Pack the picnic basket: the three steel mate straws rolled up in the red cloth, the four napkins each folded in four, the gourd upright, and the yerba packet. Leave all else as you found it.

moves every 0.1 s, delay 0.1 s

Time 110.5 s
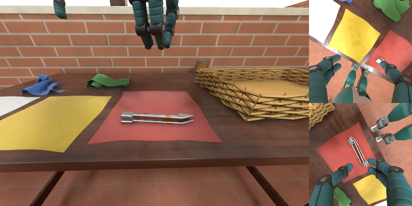C528 R504497304500600500456500410035t500474645i512525647m488525647e577452301 L442484312500600500585500552091t500555646i512447647m488447647e381445273 E500529

R510512496500493500500 L526517492500484500500t500493500i500505500m500505500
R509512495500493500500 L526517492500484500500t500493500i500507500m500507500
R509514496499494500500 L525519492500484500500t500493500
R508514496500493500500 L525519492500485499500t500492500i500508500m500508500
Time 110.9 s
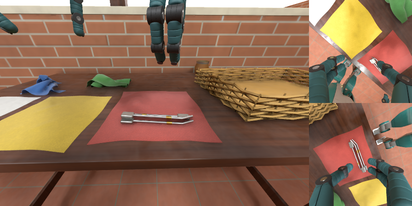C528 R508503302500600500466500406035t500474645i512525647m488525647e581456300 L453492309500600500570500571074t500547646i512457647m488457647e385448279 E500529

R507515495500493500500 L525520491500485499500t500492500i500511500m500511500
R506514495500493500500 L525520491500484500500t500491500i500512500m500512500
R506515496500493500500 L525521492500484500500t500489500i500510500m500510500
R505516496500494500500i500499500m500499500 L525521492500484500500t500488500i500505500m500505500
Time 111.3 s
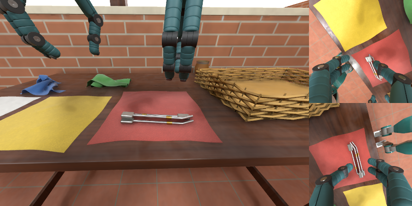C528 R511509300500600500477500403035t500474645i512525647m488525647e585460299 L464501305500600500551500586052t500537646i512468647m488468647e392451286 E500529

R505518495500494500500t500504499i500496499m500496499 L525525491500484500500t500494500i500505500m500505500
R505520495500494500500t500503500i500497500m500497500 L525528491500485499500t500494500i500505500m500505500e518511513
R504523495500494500500t500503499i500497499m500498499 L525531491500485499500i500502500m500502500
R503524494500494500500t500502500i500498500m500498500 L524532491500485500500t500491498i500505499m500505499
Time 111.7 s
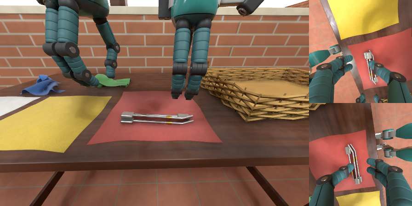C528 R513517298500600500486500401029t500476645i512522647m488522647e588465298 L476513301500600500530500595036t500527646i512474647m488475647e400456292 E500529

R503524494500494500500t500502500i500498500 L523533491500486500500t500496500i500504500m500504500
R502523495500495500500 L521532492500487499500t500494498i500505499m500505499
R502519496500496500500t500502500i500498500m500498500 L517526493500489499500t500488496i500510497m500510497
R501514497500497500500t500501500i500499500m500499500 L512519495500492500500t500498500i500502500m500502500
